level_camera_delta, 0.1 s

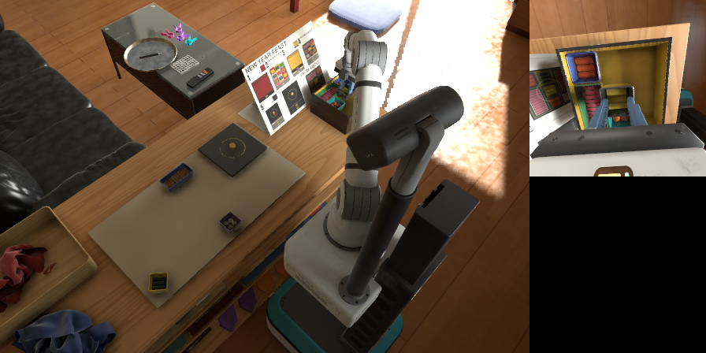R 329 1176 1295, 1 100 0, 70 0 -71, 34. Base. Camera 1308, 0 81 59, 100 0 0

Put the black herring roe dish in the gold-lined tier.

R501522500500500500504
